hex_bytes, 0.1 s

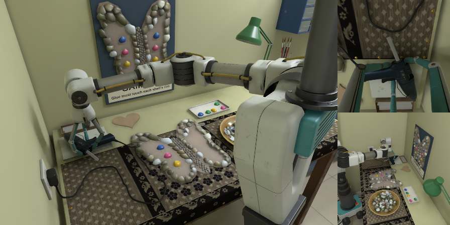R -322 611 737, -5 100 6, -100 -5 5, 61, tips 0 -17 198, 38 21 199, -44 24 199. Base. Camera 645, 0 52 85, 100 0 0

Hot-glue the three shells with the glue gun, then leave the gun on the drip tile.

8017FE81B800800800BCF800800800800800800800800800800800800
